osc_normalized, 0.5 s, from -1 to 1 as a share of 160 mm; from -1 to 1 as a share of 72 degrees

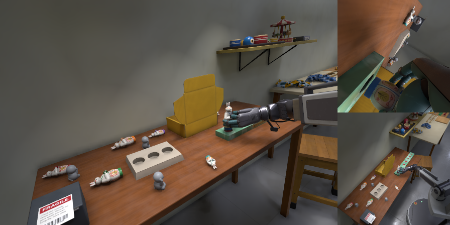R 547 -341 81, 92 -31 -23, 30 95 -6, 48, tips 16 13 123, 24 77 123, 6 75 123, -8 29 64, -17 31 56. Base. Camera 292 420 415, 60 -73 -33, -79 -60 -10

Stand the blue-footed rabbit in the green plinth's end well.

[0.005, 0.004, -0.075, -0.003, 0.016, -0.001, 0.28, 0.000, 0.000, 0.000, 0.000, 0.000, 0.000, 0.000, 0.000, 0.000, 0.000, 0.000, 0.000, 0.000, 0.000, 0.000, 0.000, 0.000, 0.000]
